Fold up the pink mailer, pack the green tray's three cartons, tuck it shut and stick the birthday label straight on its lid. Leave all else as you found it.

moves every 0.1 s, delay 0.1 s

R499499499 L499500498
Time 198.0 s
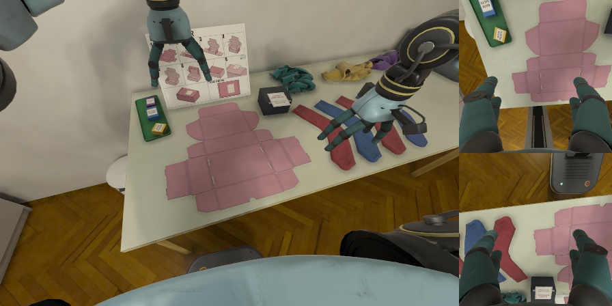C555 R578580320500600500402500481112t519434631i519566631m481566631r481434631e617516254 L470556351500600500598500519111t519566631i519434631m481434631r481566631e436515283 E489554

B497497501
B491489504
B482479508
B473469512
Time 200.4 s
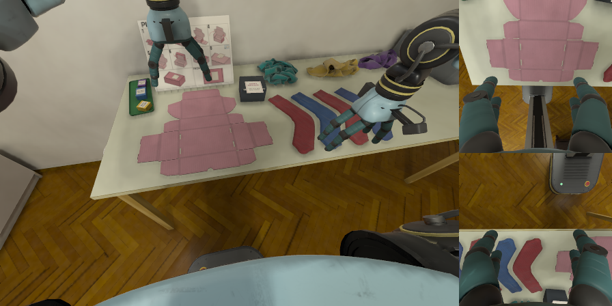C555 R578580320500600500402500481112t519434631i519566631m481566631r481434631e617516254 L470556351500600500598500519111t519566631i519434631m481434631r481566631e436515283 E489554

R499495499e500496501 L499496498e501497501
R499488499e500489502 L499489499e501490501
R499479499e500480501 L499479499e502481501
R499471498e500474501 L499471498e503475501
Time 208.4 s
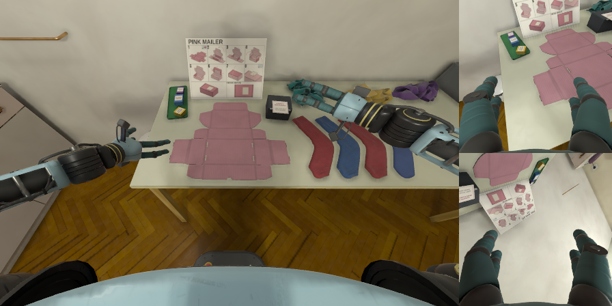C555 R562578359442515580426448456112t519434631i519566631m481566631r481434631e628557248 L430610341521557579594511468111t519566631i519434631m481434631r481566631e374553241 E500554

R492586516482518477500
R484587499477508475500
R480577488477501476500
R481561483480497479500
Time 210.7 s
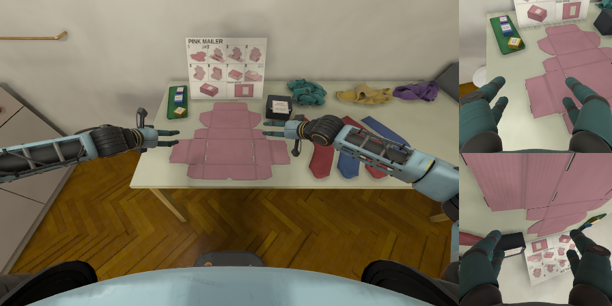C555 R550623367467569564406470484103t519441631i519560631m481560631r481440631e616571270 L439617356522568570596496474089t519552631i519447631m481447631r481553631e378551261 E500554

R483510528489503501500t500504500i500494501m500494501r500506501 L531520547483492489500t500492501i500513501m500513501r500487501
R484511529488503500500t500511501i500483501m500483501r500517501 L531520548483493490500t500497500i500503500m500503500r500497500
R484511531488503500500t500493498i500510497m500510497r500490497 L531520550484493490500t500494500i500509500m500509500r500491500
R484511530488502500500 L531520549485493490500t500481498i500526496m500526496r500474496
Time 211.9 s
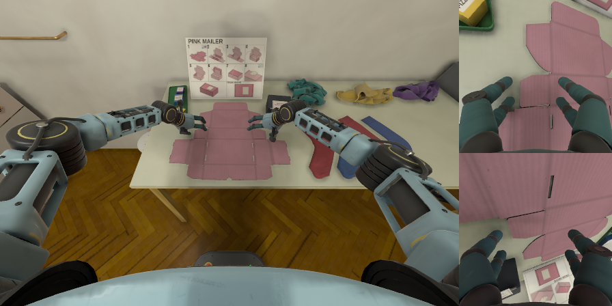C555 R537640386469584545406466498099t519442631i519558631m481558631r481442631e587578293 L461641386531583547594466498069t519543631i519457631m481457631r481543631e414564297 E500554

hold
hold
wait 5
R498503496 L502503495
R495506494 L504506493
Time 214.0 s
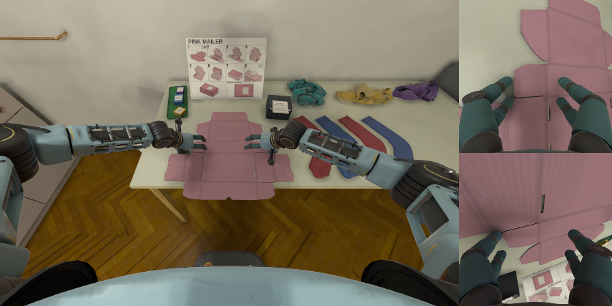C555 R533641357470584546406467498101t518441631i519558631m481558631r481442631e605579280 L463642357531584545594467498069t519543631i519457631m481456631r481543631e396560285 E500554

R499501472 L500501472m500502500e486513483
R499501483 L501501483e492510489
R500501491t501503501 L501502491m500503500e496509493
R500498495 L500499495t500495500i500506500m500501500r500494500e497506495
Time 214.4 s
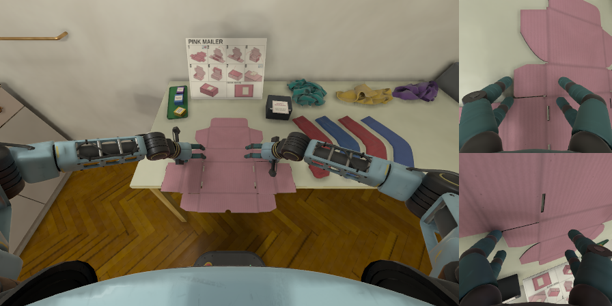C555 R533641349470584546406467498100t519441630i519558631m481558631r481442631e608578277 L463642349531584545594467498069t519543631i519457631m481455631r481543631e392563281 E500554

R501486498499500500500 L495486502499500497500t500489500i500512500m500501500r500488500
R501474499500500499500t500503501 L490473509500501495500t500489500m500499500
R493476488500500496500 L486474515501503489500t500497499i500506499m500508500r500494499
R482488473501500493500t499499500 L486487516501505483500t500486497i500523495m500530496r500477495
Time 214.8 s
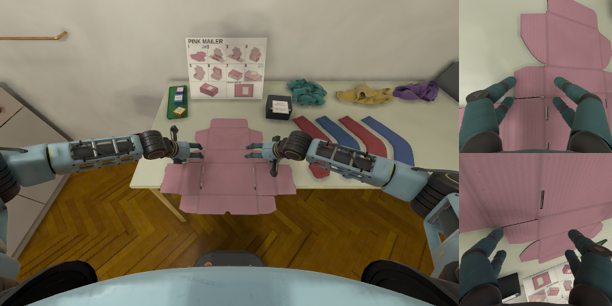C555 R533636348470584545405468498098t520444632i519558631m481558631r481442631e609576277 L461637350534583544593463497050t519533632i519466631m481455631r481534631e389561278 E500554

R472500462501501492500 L485497517502506478500t500497500i500503500m500504500r500497500
R469505459502501491500 L485501519503506477500m500505500
R468506457502501491500 L485501520503506477500t500504501m500498501
R468506456502501491500 L486502519503506477500
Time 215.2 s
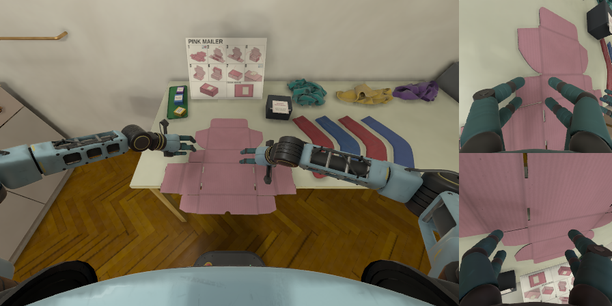C555 R525636336479586547403477498099t519443632i519558631m481558631r481442631e605581279 L457636356556572542581443490039t519529631i519473631m481467631r481527631e388565274 E500554

R468506456502501491500 L486502517503507476500
R468506457501501491500 L487502517504507476500
R469507457501500491500 L487502518504506475500
R469507457501500491500e459519512 L488502518505505476500e534540510
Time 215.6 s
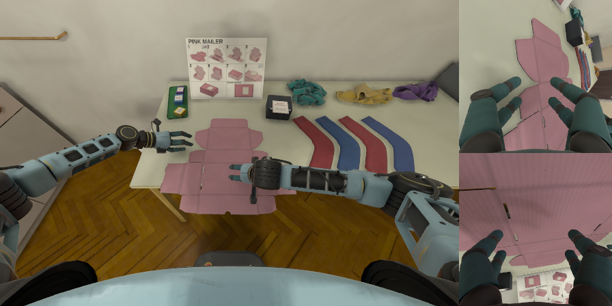C555 R515638323488587549401486499099t519443632i519558631m481558631r481442631e597586282 L453636361574556539565426484043t519530631i519470631m481470631r481530631e390575273 E500554

R469507456501501491500e455519510 L489502517505501479500e534535509
R471506459502501491500 L489503514504496484500e529528506
R479504470 L492502509503495491500
hold
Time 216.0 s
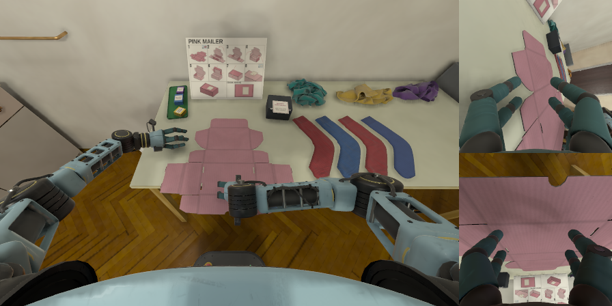C555 R504641307499586550400498500099t519443632i519558631m481558631r481442631e580594285 L449637368586532540542412478043t519530631i519470631m481470631r481530631e402588276 E500554

R497500494500500499500 L500500501501498499500
hold
hold
hold
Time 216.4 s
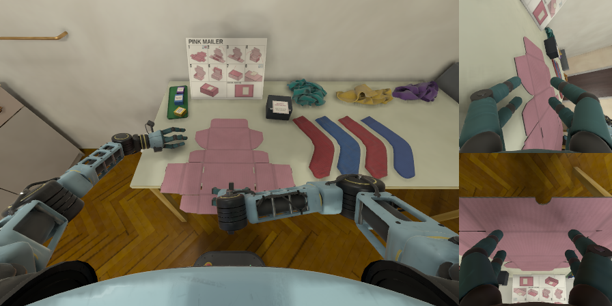C555 R502641305500586551400500500099t519443632i519558631m481558631r481442631e578595286 L448638369586529542541411478043t519530631i519470631m481470631r481530631e403589276 E500554

hold
hold
R502501499
hold
hold
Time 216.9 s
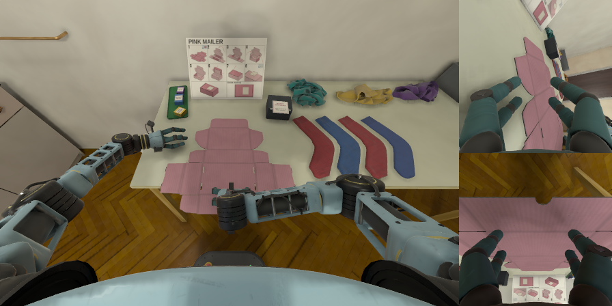C555 R502641305500586550400500500099t519443632i519558631m481558631r481442631e578595285 L448638369586530542541411478043t519530631i519470631m481470631r481530631e403589276 E500554

hold
R500505500
R500511500 L501499500
R500515500 L502499500500499501500e503503500
R501517500 L502499501e503504499
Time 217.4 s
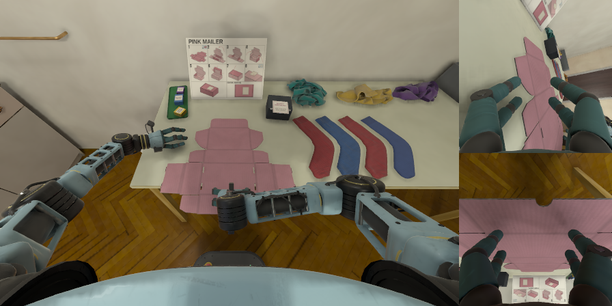C555 R502644305500586550400500500099t519443632i519558631m481558631r481442631e578595285 L448638369586530542541411478043t519530631i519470631m481470631r481530631e403589276 E500554

R501517500500501500500 Le503503499
R501516500 L503499501t500495500i500505500m500505500r500495500
R500511500 L515499501500501500500
R500506500 L528499500500503499500t500495500i500505500m500505500r500495500
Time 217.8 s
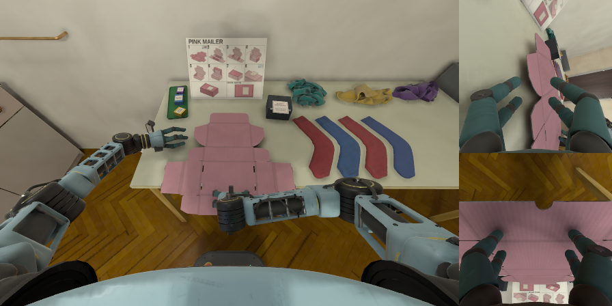C555 R502649305501586550400501501099t519443631i519558631m481558631r481442631e578596284 L448638370585530543542412479042t519529631i519471631m481470631r481529631e404590276 E500554

R501502499 L538499499500504498500t500495500i500505500m500505500r500495500
L541499499500505497500t500495500i500505500m500505500r500495500
L542499499500504497500t500495500i500505500m500505500r500495500
L540499498500504497500t500495500i500505500m500505500r500495500
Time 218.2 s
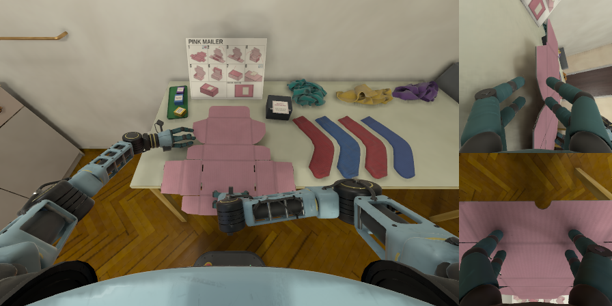C555 R502650305501586550400500501099t519442631i519558631m481558631r481442631e578597284 L461638370588528539539411477028t519522631i519478631m481477631r481522631e409592279 E500554

Rt500499499 L529499498t500495500i500505500m500505500r500495500
Lt500495500i500505500m500505500r500495500
Ri500500501 Lt500495500i500505500m500505500r500495500
Lt500495500i500505500m500505500r500495500
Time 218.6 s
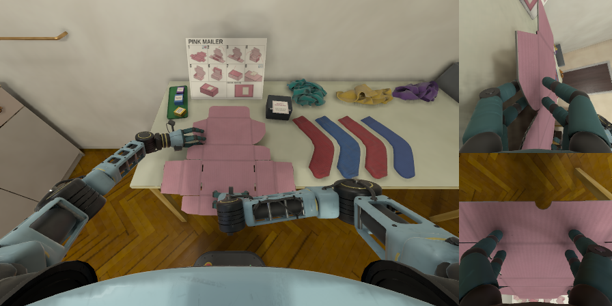C555 R502650305501586550400500501100t519442631i519559631m481558631r481442631e578597283 L469638370589526536536410476018t519517631i519482631m481482631r481518631e412593279 E500554

Ri500499501 Lt500495500i500505500m500505500r500495500
Lt500495500i500505500m500505500r500495500
Lt500495500i500505500m500505500r500495500
R501499500 L501500499t500495500i500505500m500505500r500495500
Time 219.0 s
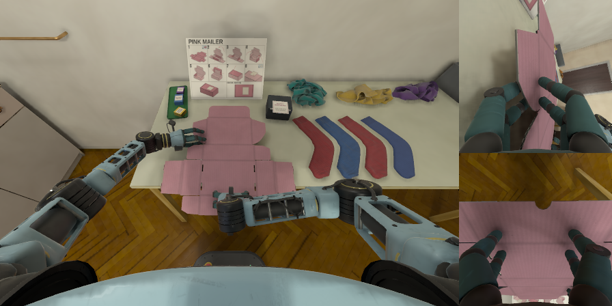C555 R502650305500586550400500501101t519442631i519558631m481558631r481442631e578597283 L470638370590526536536410476006t519510631i519488631m481488631r481512631e412593280 E500554

R501493501502500500500i500499500 L501501499501500501500t500495500i500500499m500505500r500500499
R503486503505500500500 L501502500t500496500i500500499m500505500r500500499
R504481504507500500500 L501503500502499502500t500499499i500505498m500503499r500495498
R504480504508500500500 L502503500t500496498i500512496m500507497r500490497
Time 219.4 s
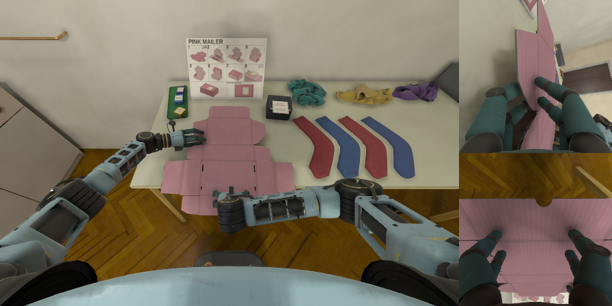C555 R503648306500585552400500501100t519442631i519558632m481558631r481442631e578596284 L470638370589526536536410476002t519506631i519488631m481492631r481512631e412593280 E500554

R505482509509500500500 L502503499503499502500t500494496i500517493m500511494r500485494
R506486515511500500500 L502503499t500493496m500511494
R508491524514500500500 L501503500503499502500
R509495530517500499500 L501503500i500514494
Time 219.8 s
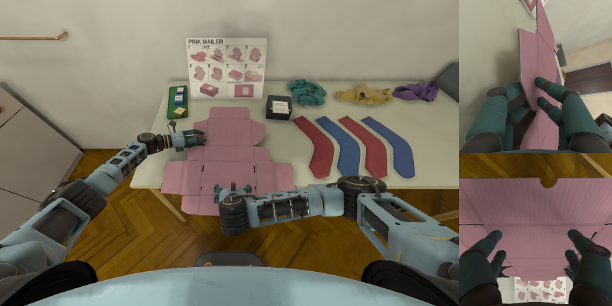C555 R504642310500579562400500501100t519442631i519557632m481558631r481442631e580594285 L470640370589527538538411474000t519505630i519490631m481494630r481509631e413594279 E500554

R510499533519500499500 L501503500503498502500
R509500532518500500500e504494504 L501503500
R507504523513500500500 L501503500503499502500
R504507513 L501503500
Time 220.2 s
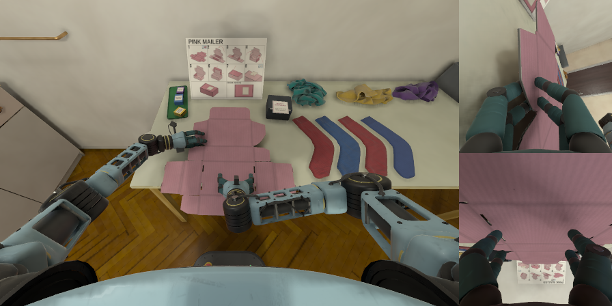C555 R507641320501566575400500501100t519442631i519557632m481558631r481442631e581593286 L470641370588528540540413472000t519505630i519490631m481494630r481509631e413595279 E500554

R502510505 L501502500
R501511501
R501512500
R501512499 L501499499
